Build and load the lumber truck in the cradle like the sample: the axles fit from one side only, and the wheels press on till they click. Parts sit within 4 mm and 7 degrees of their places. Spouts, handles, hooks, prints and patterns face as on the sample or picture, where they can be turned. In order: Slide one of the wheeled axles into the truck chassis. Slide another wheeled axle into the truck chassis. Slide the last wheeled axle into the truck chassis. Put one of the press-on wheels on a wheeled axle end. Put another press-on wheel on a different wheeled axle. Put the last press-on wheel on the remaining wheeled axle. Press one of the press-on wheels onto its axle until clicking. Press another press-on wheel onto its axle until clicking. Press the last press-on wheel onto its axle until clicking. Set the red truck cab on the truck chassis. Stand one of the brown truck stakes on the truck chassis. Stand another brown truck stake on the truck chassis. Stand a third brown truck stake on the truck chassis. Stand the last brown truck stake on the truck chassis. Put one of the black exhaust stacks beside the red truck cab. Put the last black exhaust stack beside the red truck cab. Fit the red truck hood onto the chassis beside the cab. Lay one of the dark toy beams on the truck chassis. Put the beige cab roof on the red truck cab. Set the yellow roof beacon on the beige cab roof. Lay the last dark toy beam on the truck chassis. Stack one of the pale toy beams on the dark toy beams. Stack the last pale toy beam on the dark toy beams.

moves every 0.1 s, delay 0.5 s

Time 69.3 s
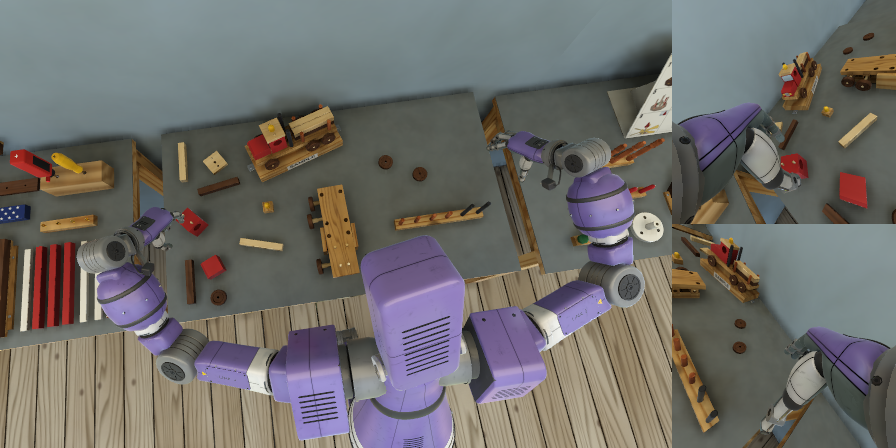C575 R618735357500600500439500579096t515488623i521606624m504606625r487607622e658714275 L398735307500600500466500406038t515490624i515418625m507457574r490460566e416726233

Ri498500500m500481499r500489501
Ri496500500m500456485r500458494
Ri495500500m502445462r502437467
Rm502460457r503450448
Ri498500500m502483470r502479458
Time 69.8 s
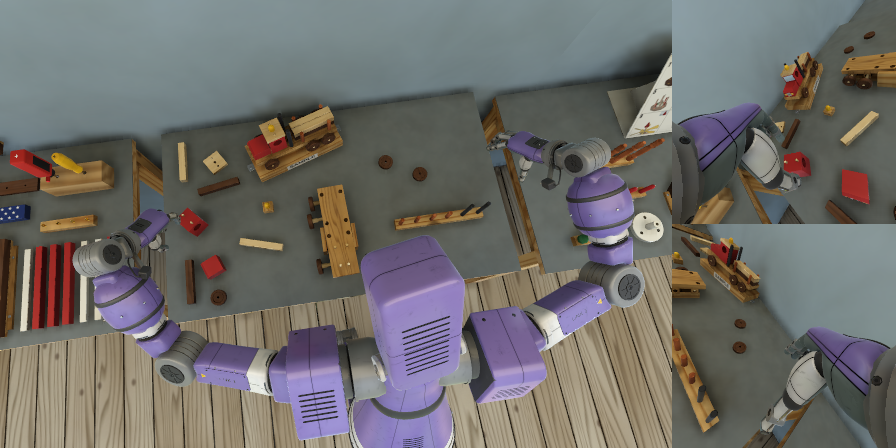C575 R618735357500600500439500579096t515488623i521606624m504606625r487607622e658714275 L397735307500600500466500406038t515490624i515418625m507457574r490460566e416726233

Rr501497480
Rm500499494r500499493
Ri500499500m500500495r500500495
Rt500506502i500494502
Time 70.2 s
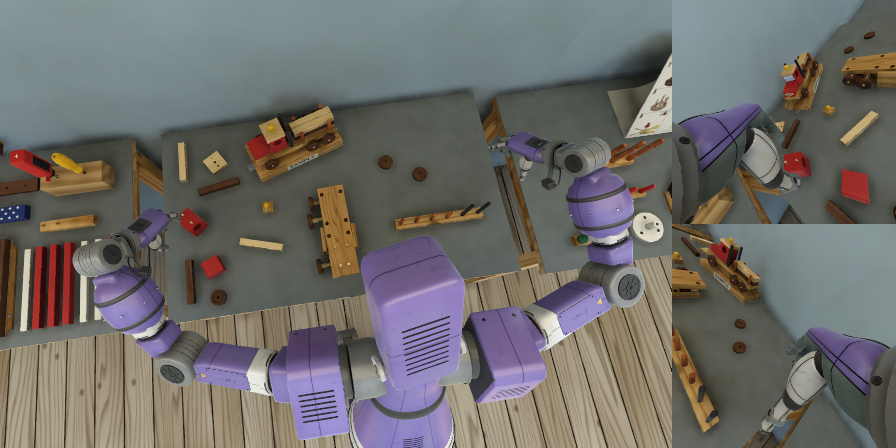C575 R618735357500600500439500579072t515488623i516604624m506545585r490540580e658714275 L397735307500600500466500406038t515490624i515418625m507457574r490460566e416726233

R500499500t500511501i500489501
Rt500511501i500485501
R500499500t500511500i500489500
Rt500510500i500496500
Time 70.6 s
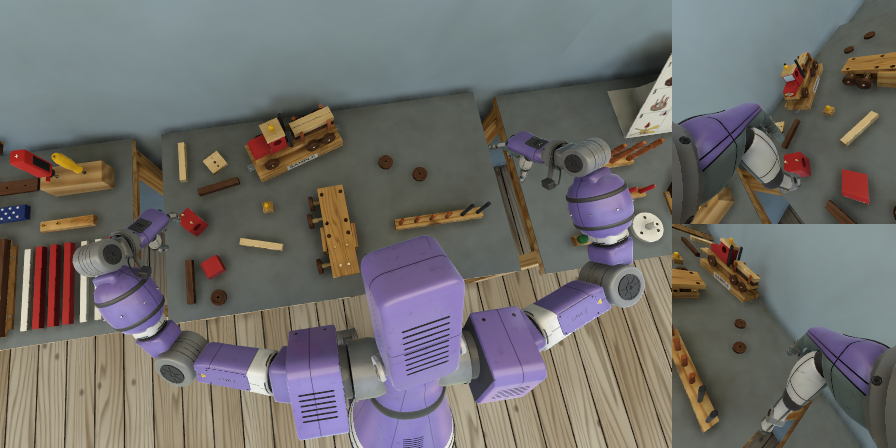C575 R618735357500600500439500579071t515488623i515604624m506543575r490540567e658714275 L397735307500600500466500406038t515490624i515418625m507457574r490460566e416726233

Rt500505500i500497500
Ri499500500
Rt500512500i500487500m500500499r500500498
Rt500502500i500498500m501500500r500500499
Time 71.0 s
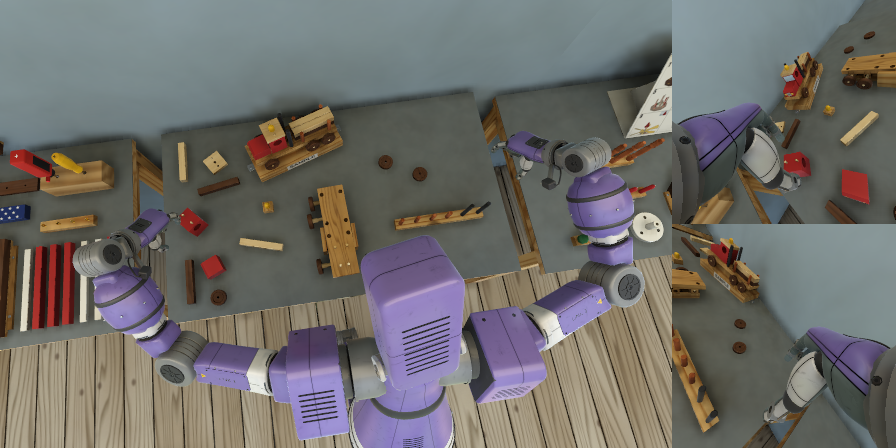C575 R618735357500600500439500579051t515501625i515589626m506543574r490540566e658714275 L397735307500600500466500406038t515490624i515418625m507457574r490460566e416726233

Rt500511499i501490499m500500499r500500499 B500501499
Rt500496500i500505500m500500501r500500501 B500504498
B501508495
B502513492
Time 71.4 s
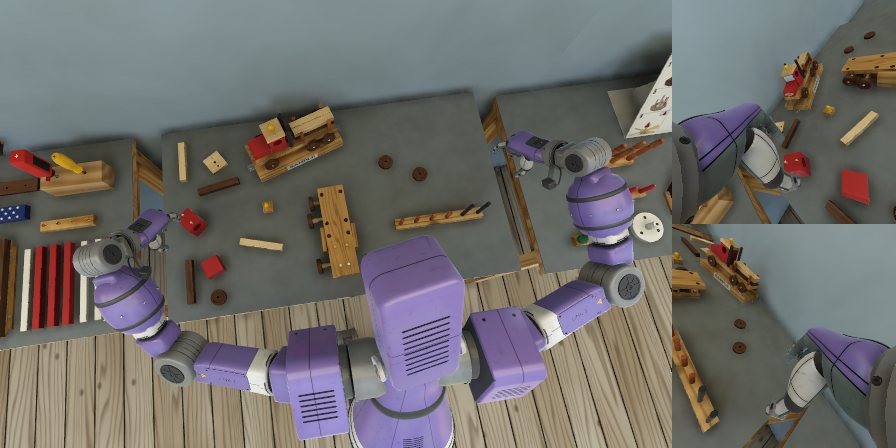C575 R618735357500600500439500579036t515511625i515582626m506543574r490540565e658714275 L397735307500600500466500406038t515490624i515418625m507457574r490460566e416726233

B503518489
B503522487
B504525486
B504528484
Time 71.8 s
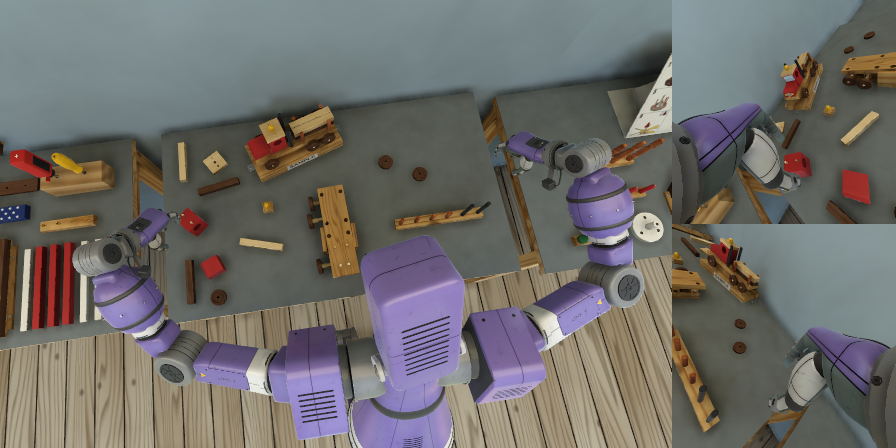C575 R618735356500600500440500580038t515511625i515584626m506543574r490540566e657714274 L397734308500600500465500406038t515490624i515418625m507457574r490460566e415726233

B505531481
B505534479
B506536478
B506537478
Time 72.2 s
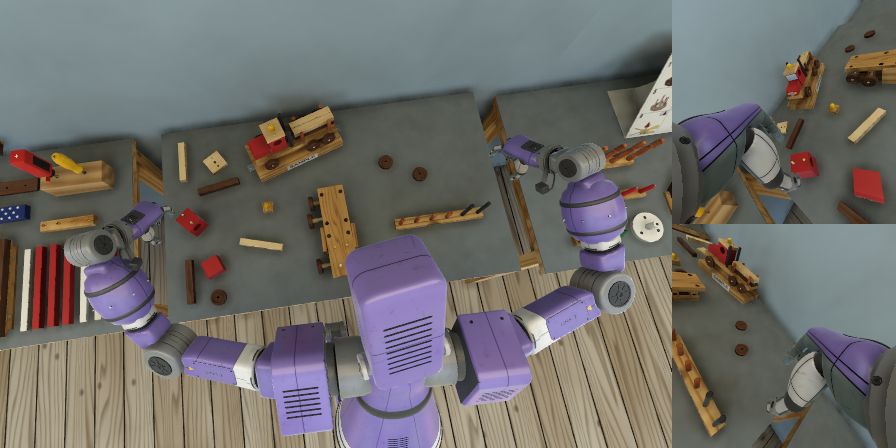C575 R614735353500600500443500582041t515508625i515586626m506543575r490540566e650714270 L391735313500600500462500407038t515490624i515418625m507457574r490460566e407726238

B506539477
B506540477
B506540477
B506539476
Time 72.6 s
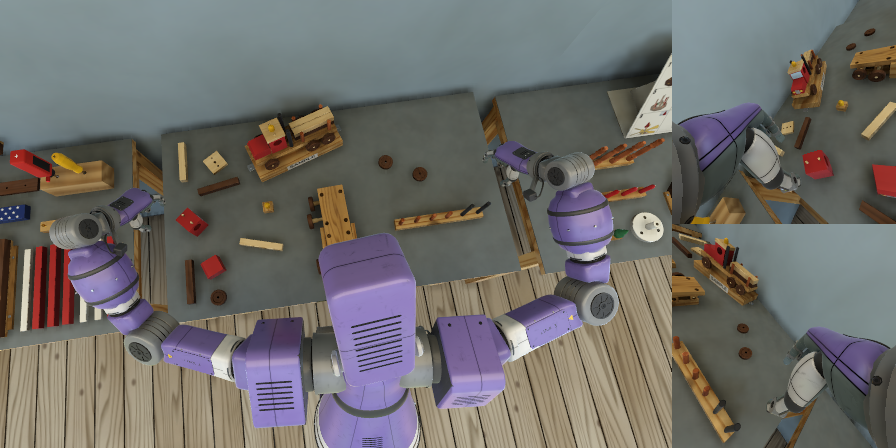C575 R606735349500600500448500586041t515508625i515586626m506543575r490540566e639714264 L382735323500600500456500410038t515490624i515418625m507457574r490460566e394726246

B506538477
B506536478
B506534479
B505533480
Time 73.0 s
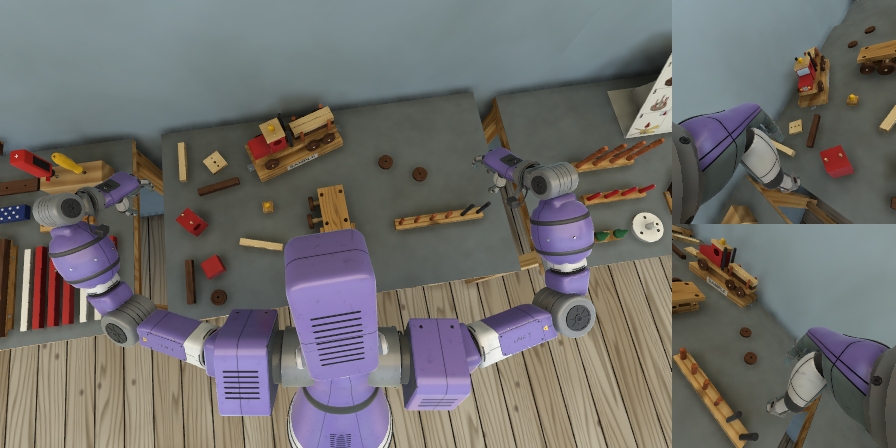C575 R599735345500600500453500588041t515508625i515586626m506543575r490540566e625714257 L374735333500600500451500413038t515490624i515418625m507457574r490460566e380726256

B504530483
B504526485
B504523486
B503519488
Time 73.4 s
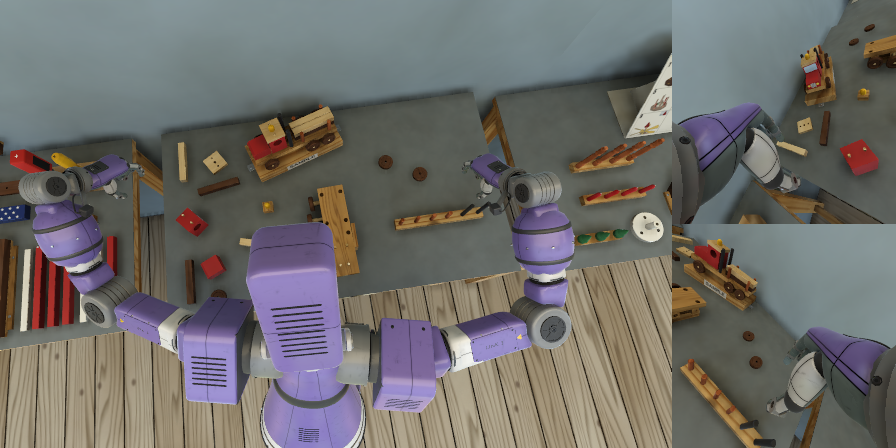C575 R591735341500600500460500592041t515508625i515586626m506543575r490540566e612714252 L365735345500600500445500417038t515490624i515418625m507457574r490460566e367726267

B502515491
B501511494
B501507496
hold
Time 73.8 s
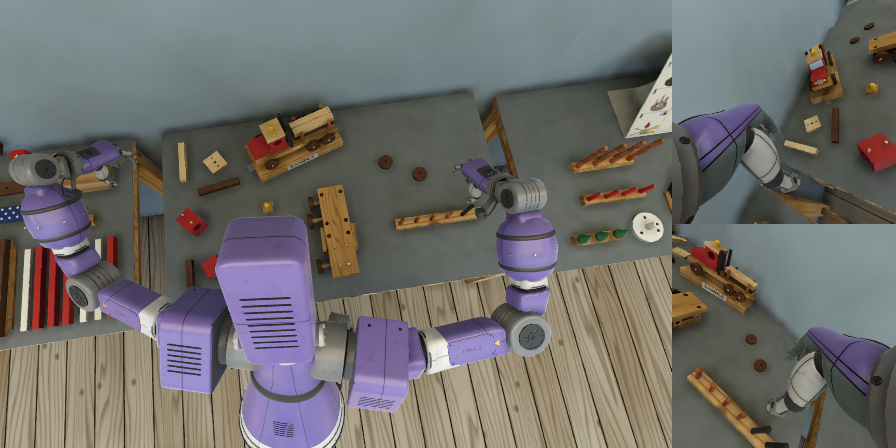C575 R586735339500600500464500593041t515508625i515586626m506543575r490540566e602714249 L360735353500600500441500419038t515490624i515418625m507457574r490460566e358726275

hold
hold
hold
hold
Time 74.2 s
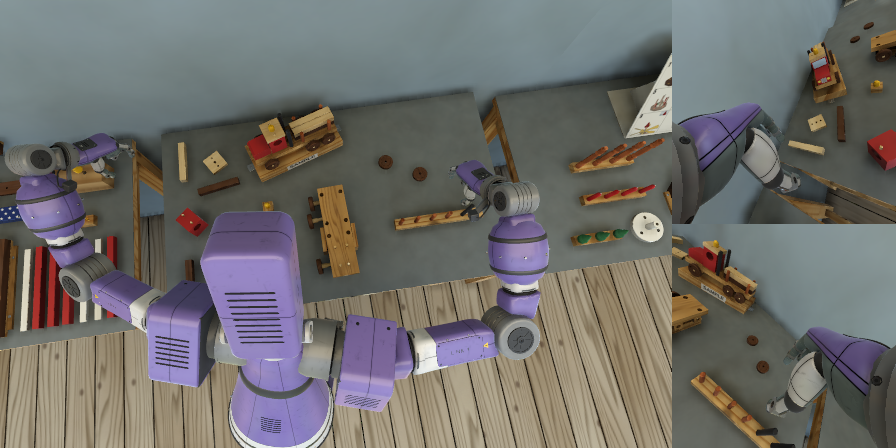C575 R583735338500600500466500594041t515508625i515586626m506543575r490540566e598714248 L358735356500600500440500420038t515490624i515418625m507457574r490460566e354726279

hold
hold
hold
hold
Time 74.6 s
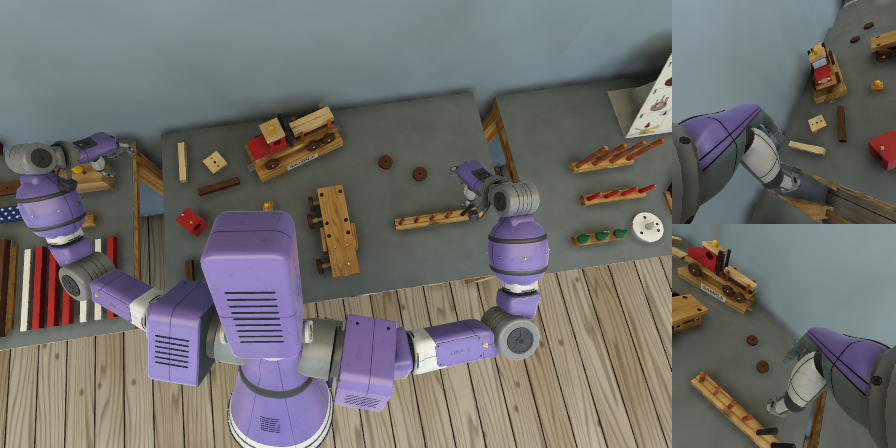C575 R584735338500600500466500594041t515508625i515586626m506543575r490540566e598714248 L359735356500600500440500420038t515490624i515418625m507457574r490460566e354726279

hold
R491508508501500497500
R481518516502501494500
R472527523503501491500
R469530527503502489500
R466532529504502488500
R466532529504502488500
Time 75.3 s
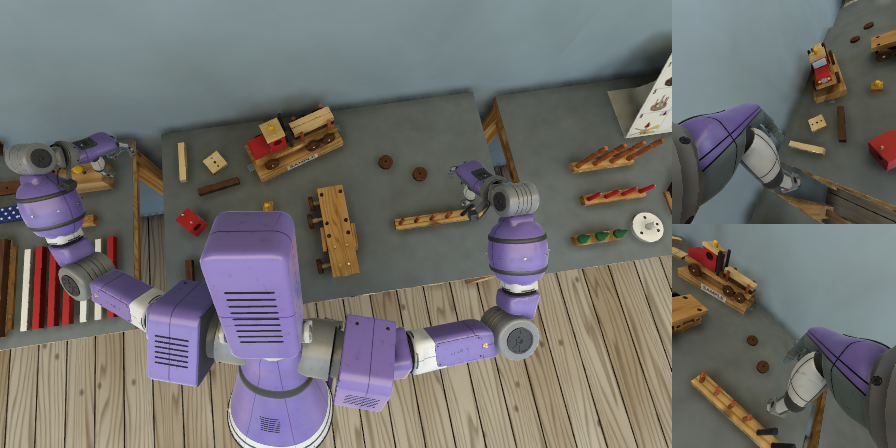C575 R584735338500600500466500594041t515508625i515586626m506543575r490540566e597714248 L358735356500600500440500420038t515490624i515418625m507457574r490460566e354726279

R467532529504501488500
R466533529504501488500
R466533529504502488500
R467532529504502488500
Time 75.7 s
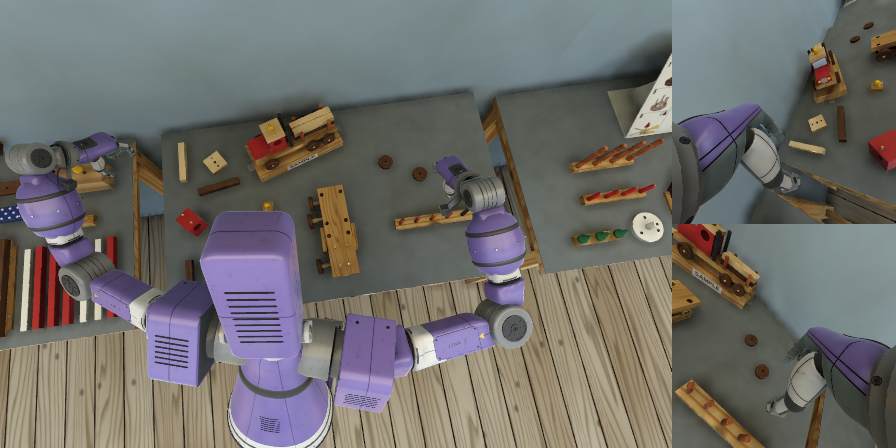C575 R572746348514599504468501595041t515508625i515586626m506543575r490540566e595720258 L358735356500600500440500420038t515490624i515418625m507457574r490460566e354726279

R466533529504501488500e472518535
R467533529504501488500
R470530527504502489500
R473528524503502490500
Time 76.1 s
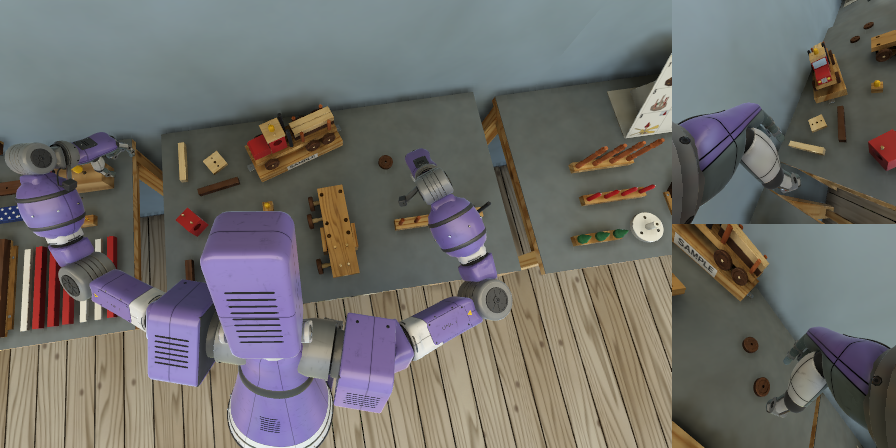C575 R559759360531595509470501595041t515508625i515586626m506543575r490540566e587729272 L358735356500600500440500420038t515490624i515418625m507457574r490460566e354726279

R478522519503501492500
R485516514502500494500
R493508507
hold
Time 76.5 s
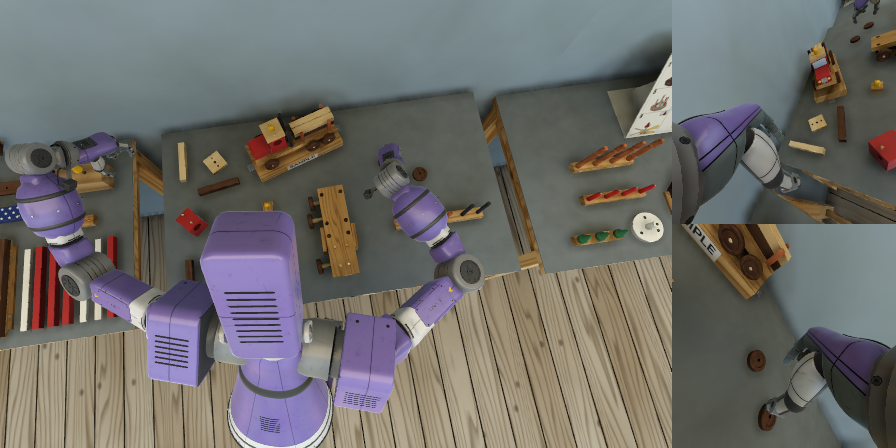C575 R544774374548587513473500596041t515508625i515586626m506543575r490540566e574737285 L358735356500600500440500420038t515490624i515418625m507457574r490460566e354726279

R500500500
hold
hold
hold
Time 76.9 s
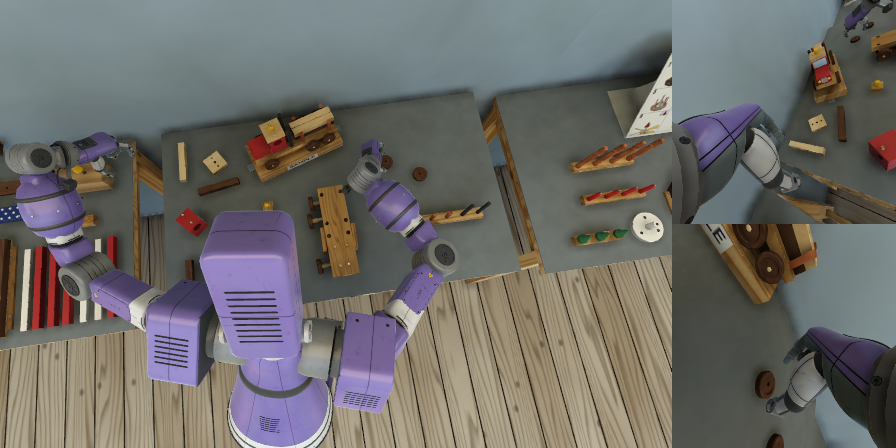C575 R537781380555582515473500596041t515508625i515586626m506543575r490540566e565741292 L358735356500600500440500420038t515490624i515418625m507457574r490460566e354726279

hold
R505507501
R509514502
R512518503
R511516503
R510514503
R508512502
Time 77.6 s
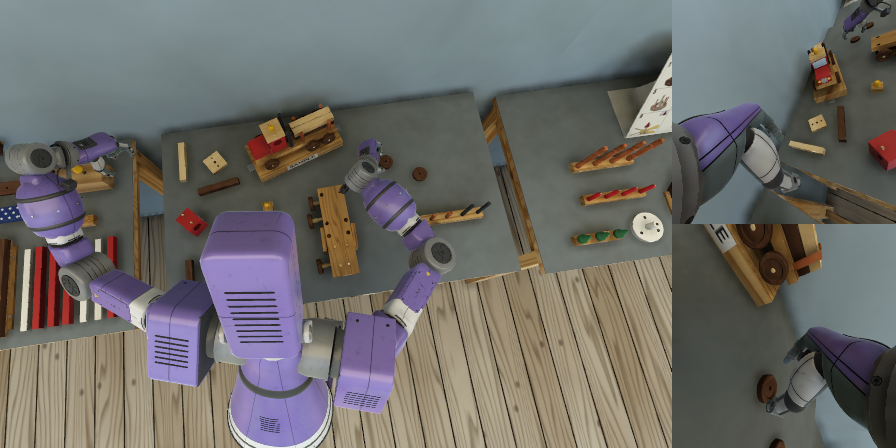C575 R538782380555582515473500596041t515508625i515586626m506543575r490540566e565741291 L358735356500600500440500420038t515490624i515418625m507457574r490460566e354726279

R504507501
hold
R500500500
Rt500499500
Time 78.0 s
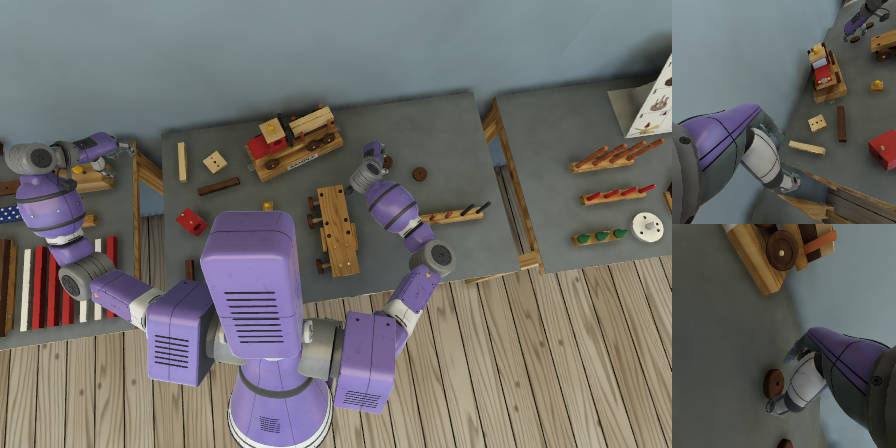C575 R542788381555582515473500596041t515508625i515586626m506543575r490540566e565743290 L358735356500600500440500420038t515490624i515418625m507457574r490460566e354726279

hold
Rt500499499
Rt500504500i500497500m500500499 Lt500499500i500499500
Rt500510500i500491500m500500497r500500497 Lt516491501i501489499m499499506r500500501
Rt501516499i501485499 Lt541471494i504471494m498490531r500501515
Ri501487499m500500497r500500497 Lt553449478i506454483m497448551r497475547
Rt501516497i501485497m500500497r500500497 Lt536433461i508458479m498404529r493423547
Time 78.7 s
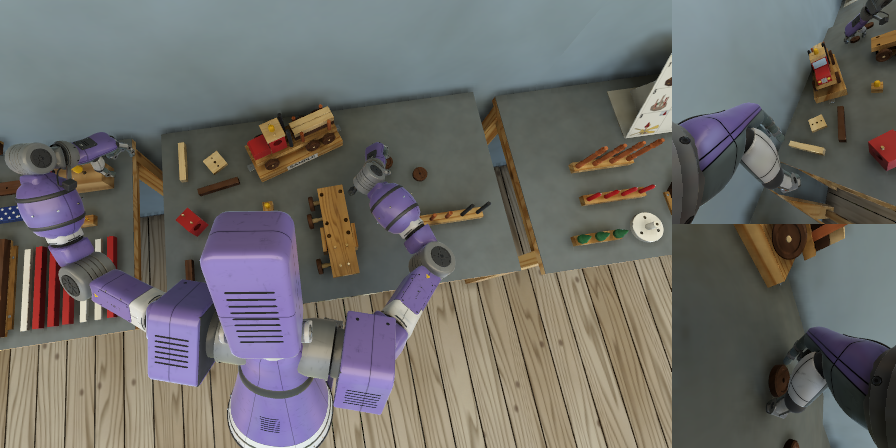C575 R543791382555582515473500596042t515507625i515586626m506543575r490540566e565744289 L358735356500600500440500420038t515490624i515418625m507457574r490460566e354726279

Ri501485497m500500497 Lt496432455i508471480m500407497r493402516
Rt500515498i501484497m500500497r500500497 Lt484455468r496426486
Rm500500497r500501497 Lt490482486
Rt501515497i502485497m500500497 Lt498499500i498509509m500501500r500490491
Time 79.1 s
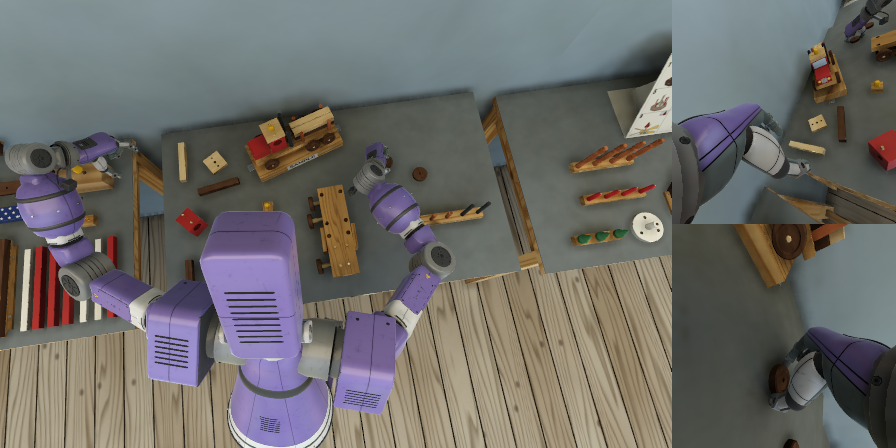C575 R543790382555582515473500596027t515518624i515576626m506544571r490540563e565744289 L358735356500600500440500420032t557463619i518388619m504444610r490459588e354726279

Rm500500497r500501497 Lt498515511i491539526m499542519r501518511
Lt488529514i491571527m500588503r504571514
Rm500501498r500501498 Lt476541507i495577513m502592466r507596480
Lt469542495i499550501m503556450r506572453
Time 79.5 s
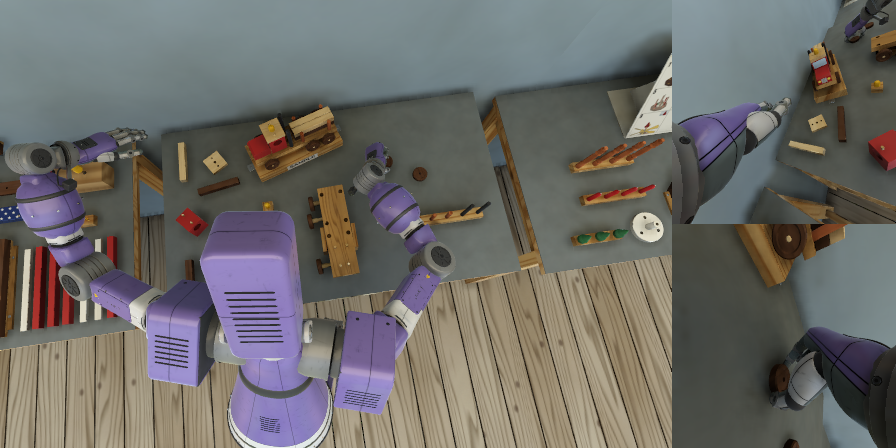C575 R543791382555582515473500596026t515519624i515575625m506544568r490540559e565744289 L358735356500600500440500420027t559398574i526359599m504352607r483361604e354726279

Li501522497m502517465r504528454
Lt486516496
Lt494506498i500502500r500500492
Rt501511498i501489498m500501498r500501499 Lt498502498i500503499m500500499
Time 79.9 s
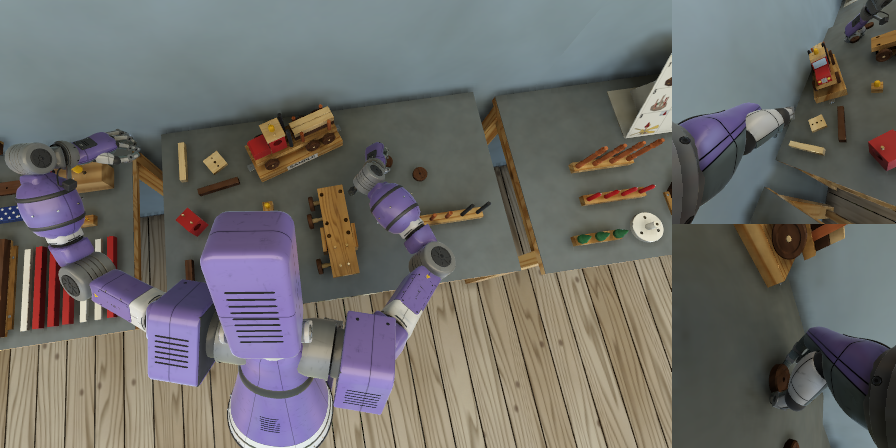C575 R543791382555582515473500596026t515519624i515575625m506544564r490542556e565744289 L358735356500600500440500420000t546425589i516427629m504440610r486432614e354726279

Rt501502500i500498500 L502501501500501500500t499502498i500504499
Rt501500500i500501500m500499502r500500502 L507502503501504502500t499501499
Rm500498506r500498505 L515505507503508503500
Rt500501500i500499500m500499507r500498506 L524508510504512504500e503503504
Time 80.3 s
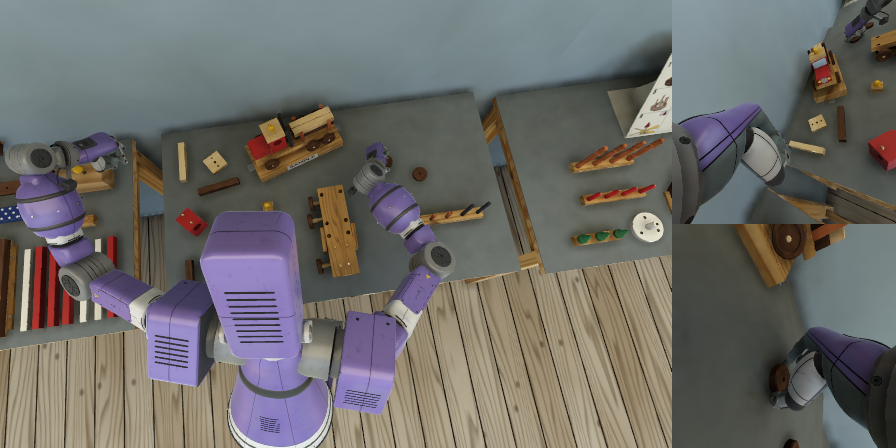C575 R543791382555582515473500596027t515519624i515575625m506545564r490542556e565744289 L358735356500600500440500420000t522454582i517448626m506457575r490460567e354726279

Rm500500506r500499505 L533511512505516506500e503503505
Rm500500504r500499504 L541513513507520507500e504503507
L551517514509525507500e506505510
L560519512510528506500e508506512
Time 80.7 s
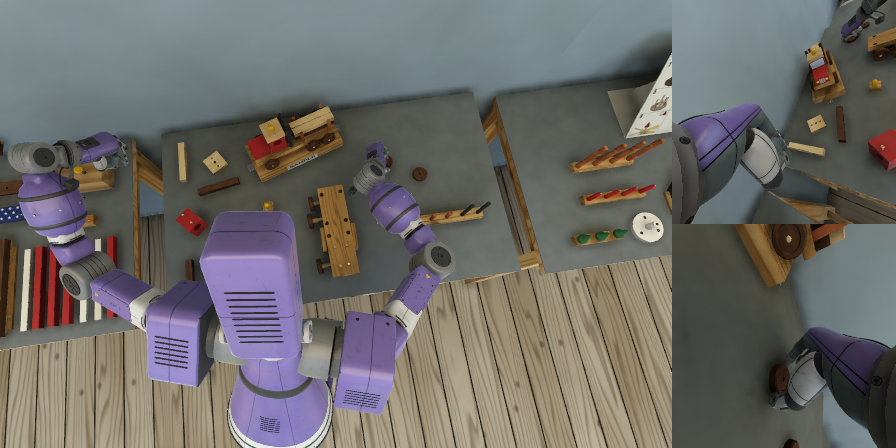C575 R543790382555582515473500596028t515517624i515577625m506544565r490542558e565744289 L361736358498600502435500424000t521456580i517452625m506456575r490460566e355727280

Rm500500501r500500501 L569522507510532506500e509508512
L578523501512535505500e510507514
L584524494512537504500e510506514
L587525484512539502500e511505515
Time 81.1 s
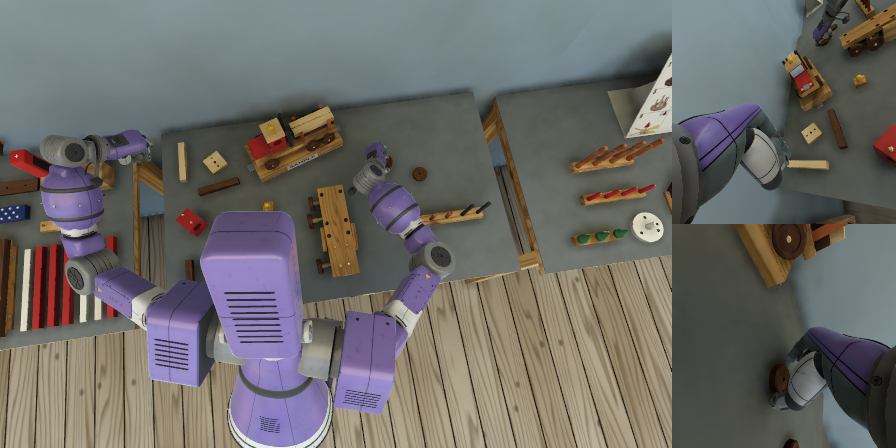C575 R543790382555582515473500596029t515517624i515577625m506544571r490540563e565744289 L377741364490599513417499445000t521456580i517452625m506456575r490460566e357728283

L589526473512541500500e512504515
L587524462512541498500e512504514
L582523453511540496500e513503515
L575522444509539494500e513502515
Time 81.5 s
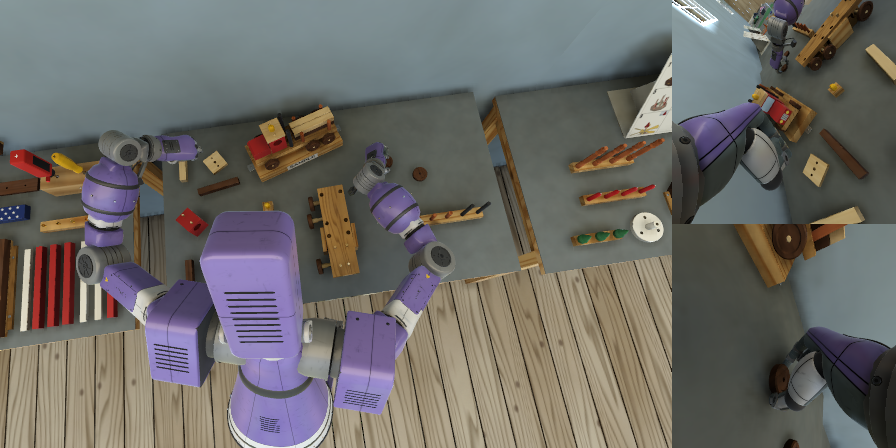C575 R543791382555582515473500596029t515517624i515577625m506544572r490540564e565744289 L413752365495594535400495497000t521456580i517452625m506456575r490460566e361731289

L567520437507537493500e512500514
L558517432505535492500e511500513
L545513432504532491500e510500511
L537511432502529491500e510499511
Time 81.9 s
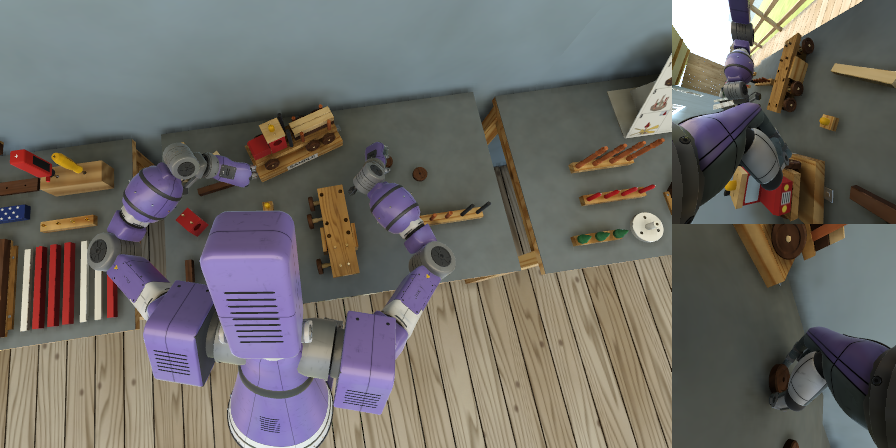C575 R543791382555582515473500596028t515517624i515577625m506544572r490540564e565744289 L446760352517587546411493546000t521456580i517452625m506456575r490460566e366733296

L527508436501525491500e509499509
L518505445500521492500e507498508
Rt500501500 L512503452500518493500e506498507
L508502461499514495500e506498506
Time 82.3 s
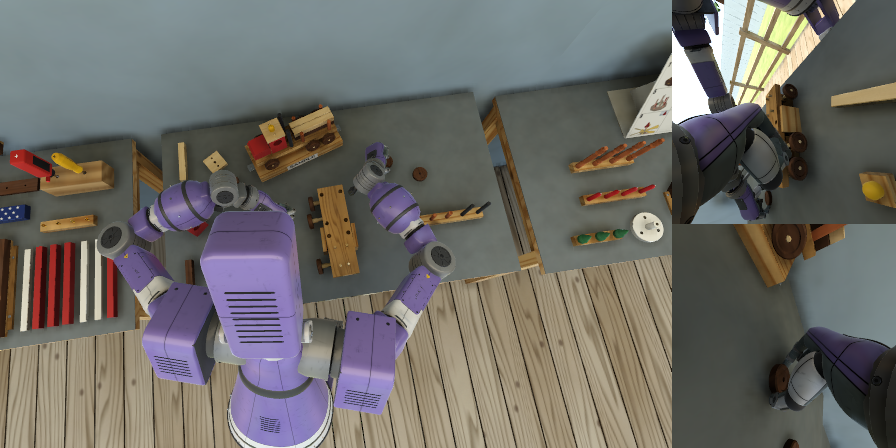C575 R543791382555582515473500596029t515517624i515577625m506544572r490540564e565744289 L472767325547580537444495582000t521456580i517452625m506456575r490460566e371733301

L505501470499510496500e504499504
L502501482499506497500e502499502
L501500492
hold
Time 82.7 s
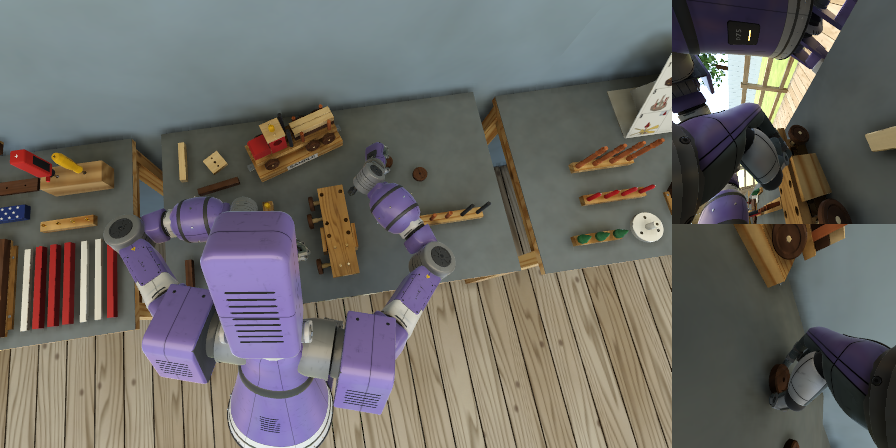C575 R543790382555582515473500596029t515517624i515577625m506544572r490540564e565744289 L482770298566573519474498597000t521456580i517452625m506456575r490460566e374732305

hold
L500503500
L499515500500501500500
L499527501
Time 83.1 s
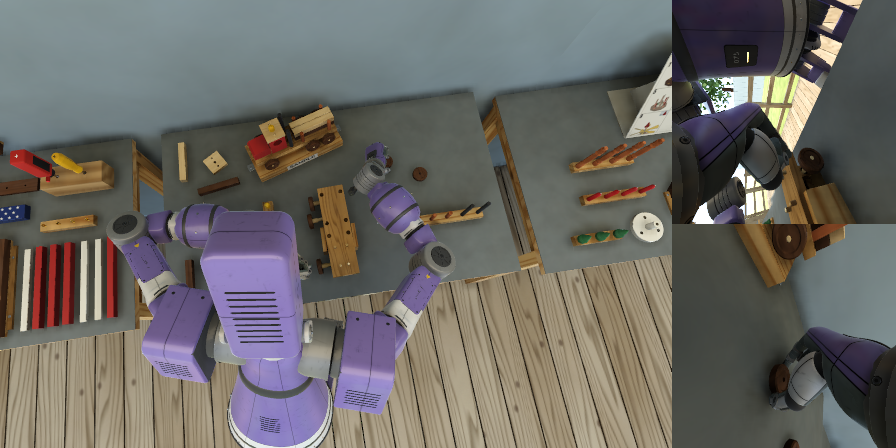C575 R543791382555582515473500596029t515517624i515577625m506544572r490540564e565744289 L483770291569571513481500598000t521456580i517452625m506456575r490460566e375731306

L500531501
L501525500
L506514501
L511505502
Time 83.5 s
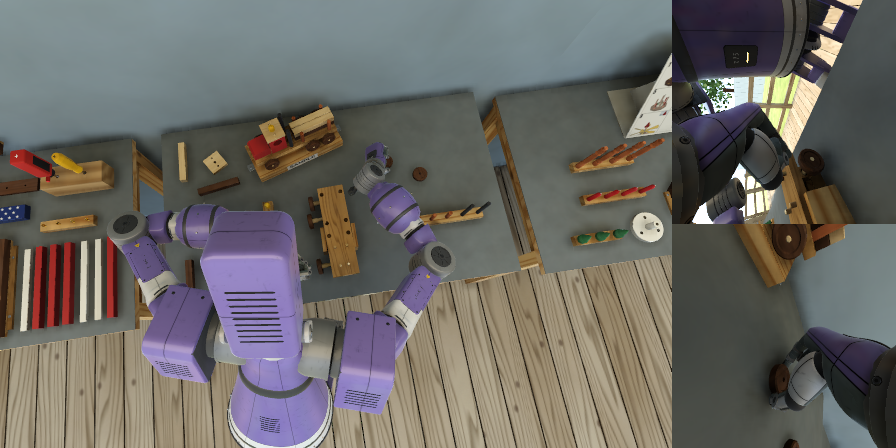C575 R543790382555582515473500596029t515517624i515577625m506544572r490540564e566744289 L483772291570571513482500598000t521456580i517452625m506456575r490460566e375733306

L514501502
L515500503e515501511
L515499503
L514499503
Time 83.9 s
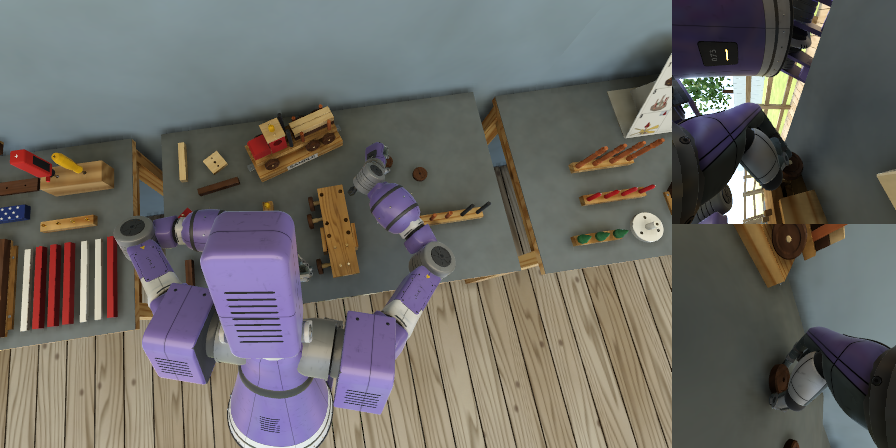C575 R543790382555582515473500596029t515517624i515577625m506544572r490540564e566744289 L484782292570571512482500598000t521456580i517452625m506456575r490460566e377738305

L509500501
hold
hold
hold
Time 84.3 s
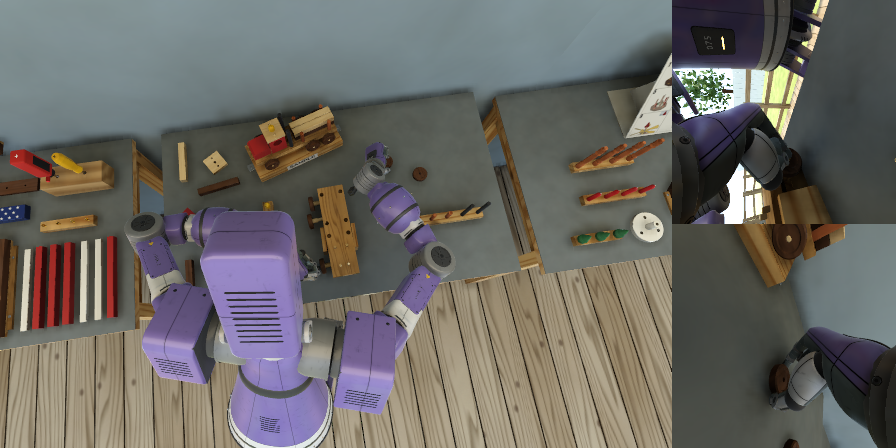C575 R543791382555582515473500596029t515517624i515577625m506544572r490540564e566744289 L491782293570571512482500598000t521456580i517452625m506456575r490460566e382739309

hold
hold
hold
Rt500506499i500494499
Rt501511499i501490499m500500498r500501498
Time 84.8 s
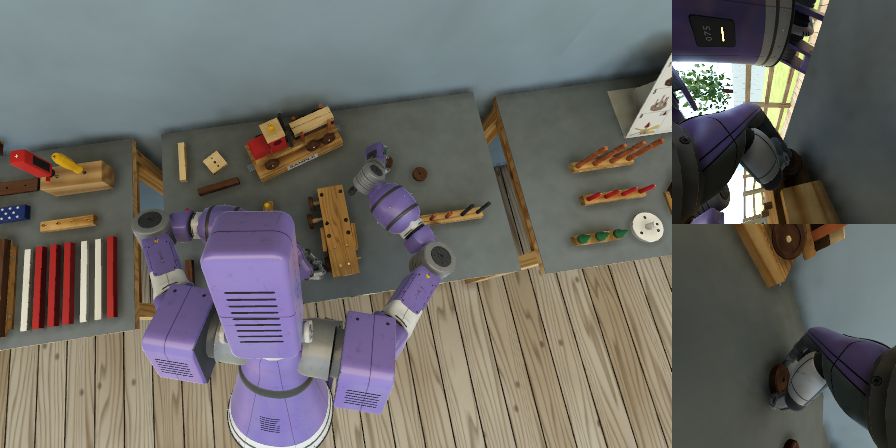C575 R543791382555582515473500596027t515518624i515576625m506544572r490540564e566744289 L492782293570571513482500598000t521456580i517452625m506456575r490460566e384740310

Rt501515498i502485498m500500497r500500497
Rm500500497r500500497
R500493500t501515497i502485497m500500497r500500497
R500481500i501485497m500500497r500500497e504489502
R499470494497502503500m500500497r500501497e507484502
R498468482492506508500e509484501
R496471472488510513500m500500497r500501498e510487499
R495475466485512516500e510489497
R495479463484513518500e509491496
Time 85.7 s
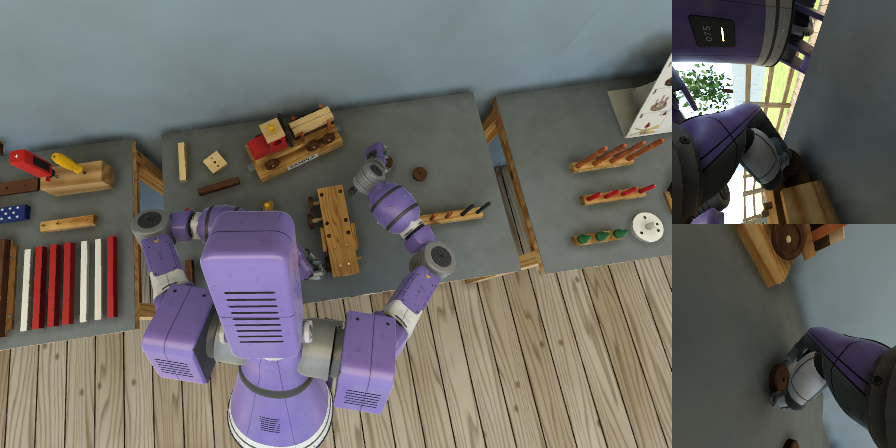C575 R543789382555582515473500596026t515519624i516575625m506544568r490541560e566742290 L492782293570571513482500598000t521456580i517452625m506456575r490460566e384740310

R495480463483513518500m500501499r500501499e509492495
R496481462483513518500
R496482462483513518500
R496485462483513518500
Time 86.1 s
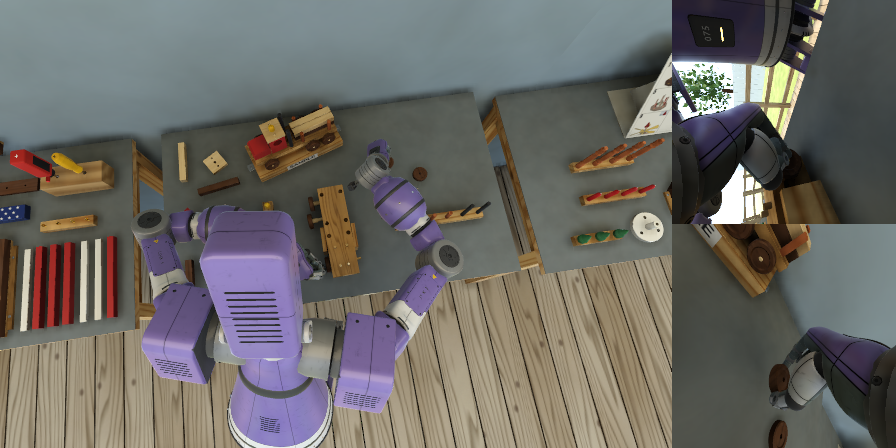C575 R541775371542591497484511598026t515519624i515575625m506544564r490542557e570736289 L492782293570571513482500598000t521456580i517452625m506456575r490460566e384740310

R495489461483513518500
R496495462483513518500e513500485
R496501461482513518500e517497480
R496507462483513518500e516501476
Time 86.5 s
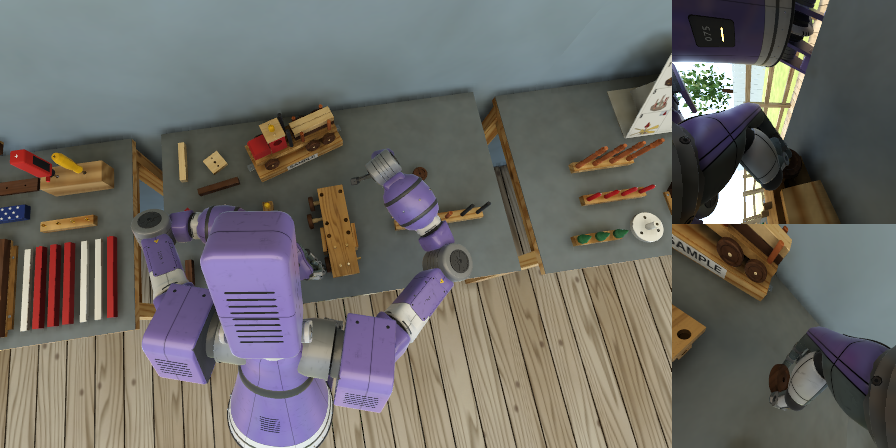C575 R539768354515594470497531595027t515519624i515575625m506545563r490543556e574734287 L492782293570571513482500598000t521456580i517452625m506456575r490460566e384740310

R496512461483513518500
R496516460483513518500
R496518460483513518500
R496517461484513518500
